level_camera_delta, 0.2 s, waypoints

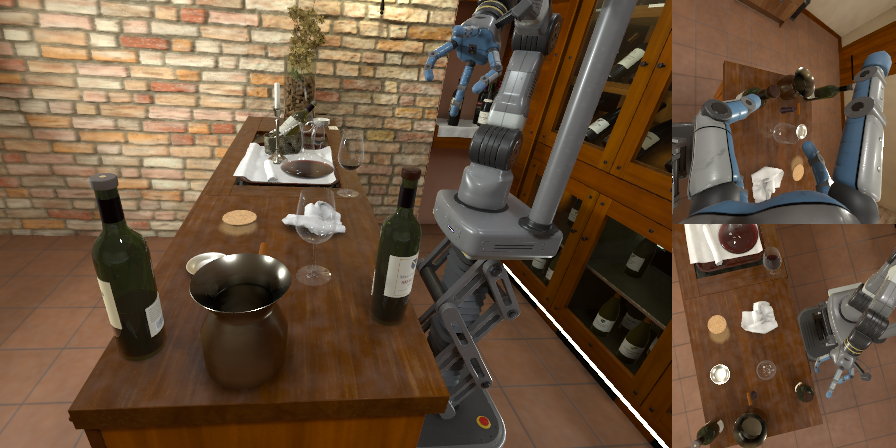R 205 53 658, -46 68 -57, -83 -11 55, 69, tips 0 -41 123, 93 0 112, 0 41 123, -93 0 111. Camera 1432, 3 46 89, 100 -7 0

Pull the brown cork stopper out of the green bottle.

R481526473488511494501t500500500i503500497m500500500r497500497
